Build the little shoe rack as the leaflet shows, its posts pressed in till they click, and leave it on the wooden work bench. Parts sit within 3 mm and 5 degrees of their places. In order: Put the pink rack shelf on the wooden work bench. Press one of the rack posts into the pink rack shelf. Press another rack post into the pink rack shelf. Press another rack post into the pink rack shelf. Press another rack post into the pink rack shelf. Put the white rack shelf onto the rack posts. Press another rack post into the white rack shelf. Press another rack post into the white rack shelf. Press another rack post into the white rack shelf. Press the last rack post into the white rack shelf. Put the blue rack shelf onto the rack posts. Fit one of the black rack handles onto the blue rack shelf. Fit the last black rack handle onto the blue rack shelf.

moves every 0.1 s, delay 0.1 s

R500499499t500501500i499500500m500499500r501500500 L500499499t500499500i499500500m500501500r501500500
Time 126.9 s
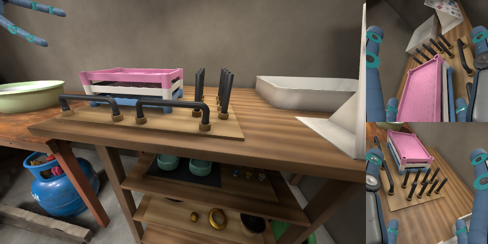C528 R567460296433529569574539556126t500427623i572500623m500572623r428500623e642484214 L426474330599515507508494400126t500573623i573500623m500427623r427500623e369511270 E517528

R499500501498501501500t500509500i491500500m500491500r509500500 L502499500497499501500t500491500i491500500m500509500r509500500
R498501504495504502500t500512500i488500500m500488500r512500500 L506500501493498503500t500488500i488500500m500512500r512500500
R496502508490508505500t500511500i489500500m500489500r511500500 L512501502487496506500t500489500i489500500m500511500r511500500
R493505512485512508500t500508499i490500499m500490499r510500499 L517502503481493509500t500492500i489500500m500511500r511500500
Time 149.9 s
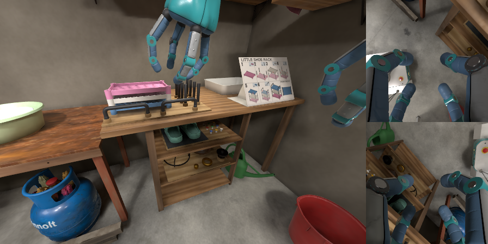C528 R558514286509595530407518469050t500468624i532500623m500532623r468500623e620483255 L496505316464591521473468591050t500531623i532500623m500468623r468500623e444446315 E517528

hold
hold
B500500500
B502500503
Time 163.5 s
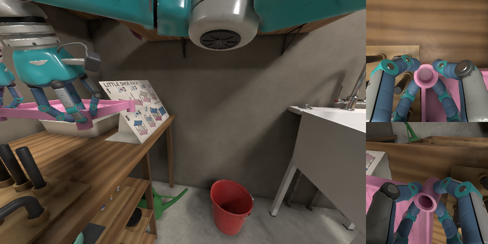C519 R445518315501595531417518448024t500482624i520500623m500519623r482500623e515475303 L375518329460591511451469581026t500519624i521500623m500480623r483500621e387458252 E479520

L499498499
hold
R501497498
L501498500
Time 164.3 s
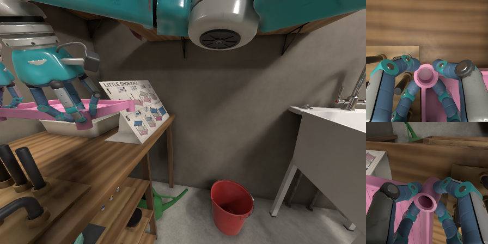C519 R445518315501595531417518447024t500482624i520500623m500519623r482500623e515475303 L375518329460591511451469581026t500519624i521500623m500480623r483500621e386458252 E479520

hold
R502508500 L502508500 B500500499
R504519501501500501500 L504519500
R507532504501500500500 L507532503501500500500
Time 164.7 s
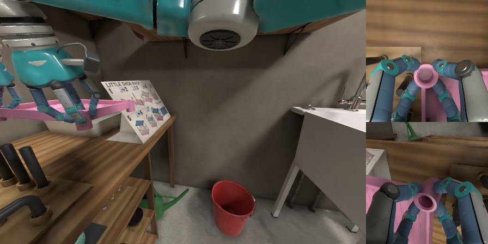C519 R445521316501595531417518447024t500482624i520500623m500519623r482500623e516477304 L376520329460591511451468581026t500519624i521500623m500480623r483500621e387460254 E479520

R508540508502500500500 L509542509501500500500
R507543503503500500500 L507544503502500500500
R503543500503500500500 L503543497503500500500
R501542500502499500500 L500542497502499500500
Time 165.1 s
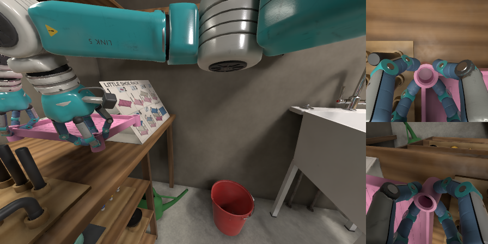C519 R448538317501594533417519448024t500482624i520500623m500519623r482500623e518487304 L378538331461591513450467580026t500519624i521500623m500480623r483500621e388470255 E479520

R500537501502499500500 L500538498502499500500
R500528500i485499494m499482491r519499489 L501529499
R500518499502500500500 L501519498t500487493i484501493m500515494r512501495
R500508499 L501509499
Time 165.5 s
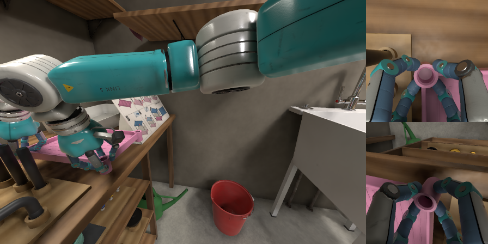C519 R448554318501594534418520447024t500482624i520500623m500519623r482500623e518494302 L378553330461591514449466579026t500519624i521500623m500480623r483500621e389478256 E479520

hold
R500498499 L500498499
hold
hold
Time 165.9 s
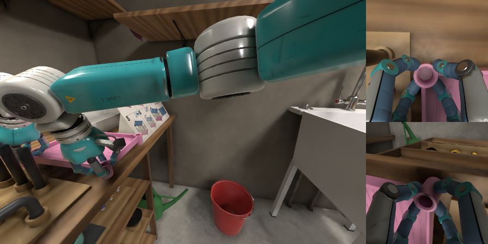C519 R448555318501594535418521447024t500482624i520500623m500519623r482500623e518494302 L378555330461591514449466579026t500519623i521500623m500480623r483500621e389479256 E479520

hold
R500503499500501500500 L500502500
R499508498 L500506501500501501500
R500509499500501501500 L500508501
